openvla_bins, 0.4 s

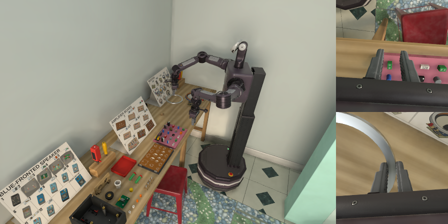R 60 -189 2168, -4 82 57, -6 -57 82, 14. L 212 89 1708, -2 82 57, -46 50 -74, 26. Base. Camera 1964, 3 -82 -57

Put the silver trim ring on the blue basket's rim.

167 80 102 130 94 104 0 128 128 128 128 128 128 61 128 128 128
